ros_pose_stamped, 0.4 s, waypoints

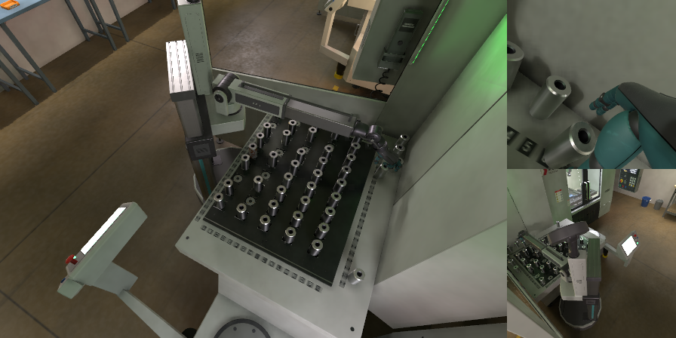R 792 -573 91, 9 -9 -99, 73 -67 12, 86, tips 15 -4 122, 24 96 121, 6 99 123, -9 32 79, -18 32 70. Base. Camera -73 -1179 1216, 13 55 -83, 97 -23 0
pose: {position: {x: 0.7922, y: -0.5732, z: 0.0912}, orientation: {x: 0.913, y: 0.402, z: 0.024, w: 0.057}}
gripper: {position: 0.0865}
thumb: {thumb_x: 0.0151, thumb_y: -0.0039, thumb_z: 0.1224}
index: {index_x: 0.0235, index_y: 0.0964, index_z: 0.1213}
middle: {middle_x: 0.0062, middle_y: 0.0987, middle_z: 0.1231}
ring: {ring_x: -0.0091, ring_y: 0.0316, ring_z: 0.0788}
little: {little_x: -0.0180, little_y: 0.0320, little_z: 0.0703}
base: {forward: 0.0000, left: 0.0000, turn_left: 0.000}

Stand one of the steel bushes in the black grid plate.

pose: {position: {x: 0.7917, y: -0.5731, z: 0.0593}, orientation: {x: 0.913, y: 0.402, z: 0.024, w: 0.058}}
gripper: {position: 0.0576}
thumb: {thumb_x: 0.0151, thumb_y: 0.0122, thumb_z: 0.1224}
index: {index_x: 0.0235, index_y: 0.0862, index_z: 0.1237}
middle: {middle_x: 0.0062, middle_y: 0.0815, middle_z: 0.1231}
ring: {ring_x: -0.0091, ring_y: 0.0313, ring_z: 0.0779}
little: {little_x: -0.0177, little_y: 0.0323, little_z: 0.0712}
base: {forward: 0.0000, left: 0.0001, turn_left: 0.000}
